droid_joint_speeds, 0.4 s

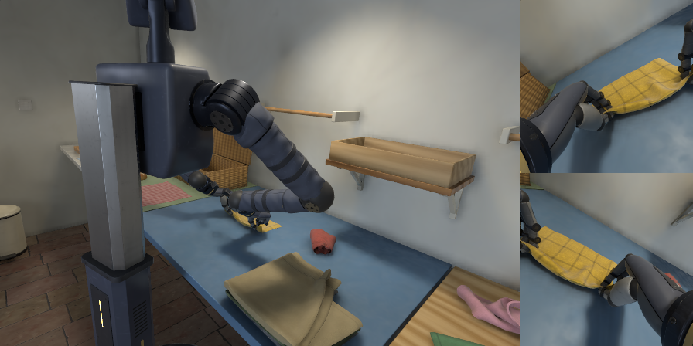R joints 36 35 -96 109 -17 -79 117, 424 -94 25, 26 14 -96, 94 -27 21, 0, tips 15 36 124, 17 50 125, 6 45 63, -10 43 56, -21 42 51. L joints 56 39 -110 101 -15 -41 111, 473 73 26, 14 -26 -95, -94 27 -21, 0, tips 16 -42 123, 22 -56 126, 4 -54 124, -13 -51 120, -27 -54 109. Torso joints 816. Base. Camera -486 -649 556, 82 50 -27, 53 -84 5

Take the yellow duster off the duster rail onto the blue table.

[-0.01, 0.00, 0.00, 0.00, -0.01, 0.00, 0.00, 1.00, -0.002, -0.022, 0.010, -0.004, 0.025, 0.011, 0.000, -0.001, 0.005, 0.000, -0.001, 0.003, 0.000, -0.001, 0.005, -0.01, 0.00, 0.00, 0.00, -0.01, -0.01, 0.00, 1.00, -0.002, 0.026, 0.011, 0.000, -0.020, 0.006, 0.000, -0.014, 0.004, 0.000, -0.015, 0.004, -0.002, -0.008, 0.001, 0.000, 0.000, 0.000, 0.000]
